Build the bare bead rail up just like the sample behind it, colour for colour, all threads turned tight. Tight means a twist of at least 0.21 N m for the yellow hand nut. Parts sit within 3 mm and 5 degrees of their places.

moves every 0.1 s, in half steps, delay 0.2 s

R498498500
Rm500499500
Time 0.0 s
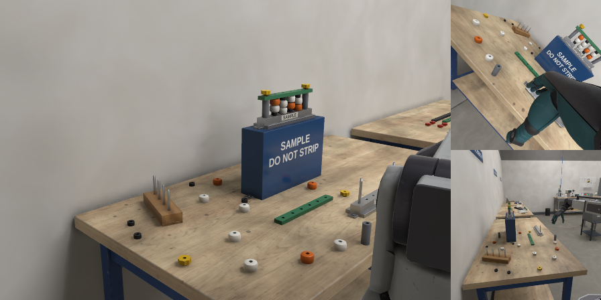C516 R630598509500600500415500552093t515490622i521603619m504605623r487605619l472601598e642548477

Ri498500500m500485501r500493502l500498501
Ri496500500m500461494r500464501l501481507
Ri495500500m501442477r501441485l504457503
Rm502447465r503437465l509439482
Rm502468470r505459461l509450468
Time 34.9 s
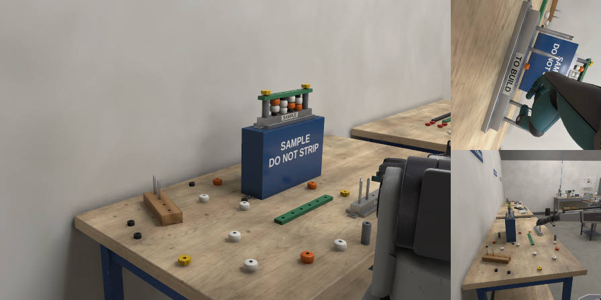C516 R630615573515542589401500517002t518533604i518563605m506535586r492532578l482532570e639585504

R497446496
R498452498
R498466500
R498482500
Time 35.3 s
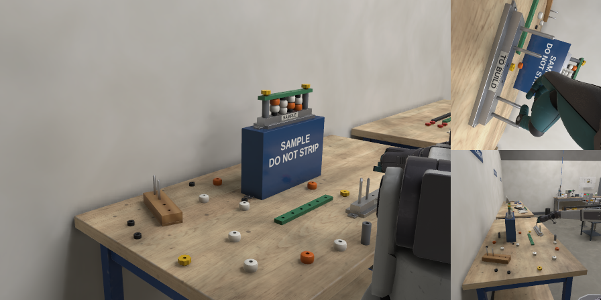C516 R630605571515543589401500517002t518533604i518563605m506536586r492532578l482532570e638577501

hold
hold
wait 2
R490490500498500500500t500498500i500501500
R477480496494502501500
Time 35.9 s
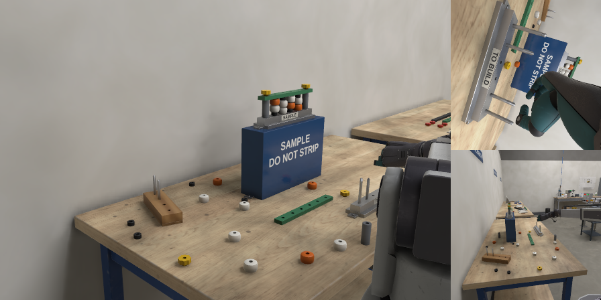C516 R630602571515542589401500517002t518533604i518563605m506536586r492532578l482532570e638573501

R450478494488506502500
R422482489482508503500
R404488486480508504500
R395492484480508504500
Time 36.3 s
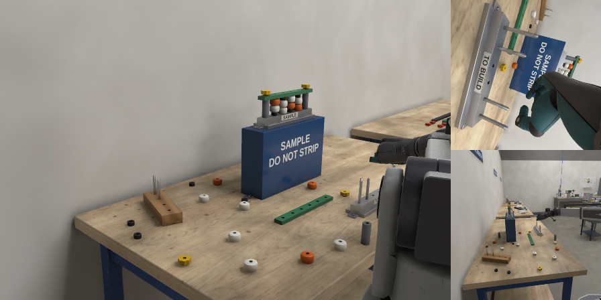C516 R624599571516547587402500519004t518531604i518564605m506536587r492532578l482532570e633569501

R393496482483508505500
R393498484483508505500
R393498484483508505500
R393498484483508505500
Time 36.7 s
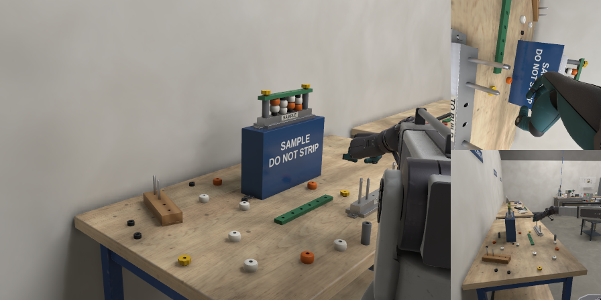C516 R605598568520558579403500524004t518531604i518564605m506536587r492532578l482532570e612563499

R393498484483506505500
R391498485483506505500
R391500485483508507500
R393498486483508507500
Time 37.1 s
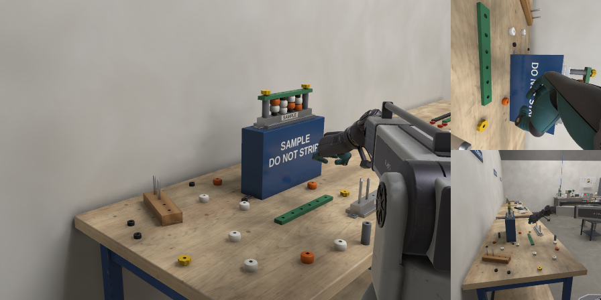C516 R579598563522570568405500531004t518531604i518564605m506536587r492532578l482532570e592559498

R391498487483508507500
R392498489483508507500
R394500490485508507500
R394500490485508507500
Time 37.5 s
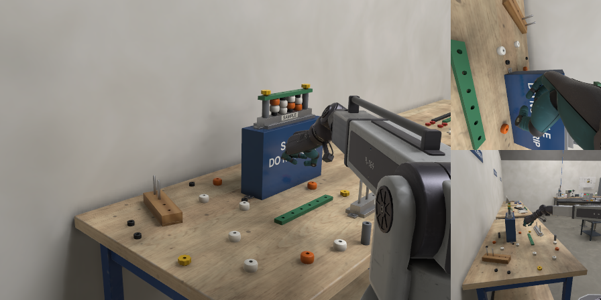C516 R556598560522579557407500537004t518531604i518564605m506536587r492532578l482532570e572555499

R393500493483508509500
R391500495483508509500
R391502495485508509500
R391502497485508509500
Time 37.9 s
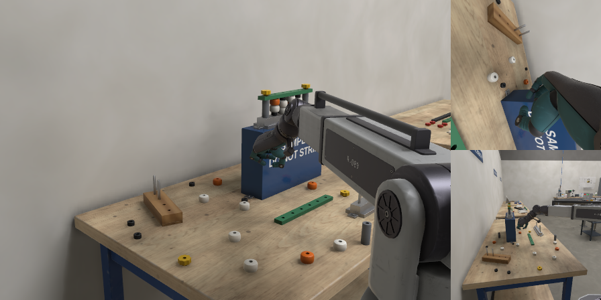C516 R533599557521587545410500543004t518531604i518564605m506536587r492532578l482532570e552553501

R394502498483508509500
R394502498483508509500
R394502498483508509500
R394502500484510511500
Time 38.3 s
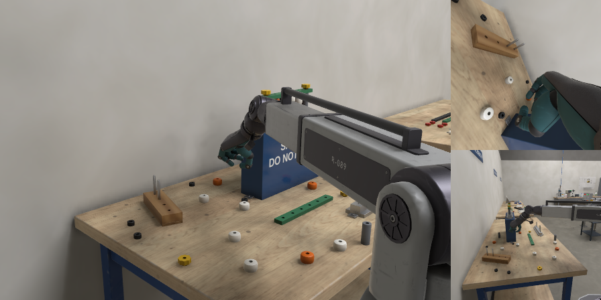C516 R512599556519592534412500548004t518531604i518564605m506536587r492532578l482532570e533551505

R392502501484510511500
R394500500486508511500
R394500500484508513500
R396504500484508513500
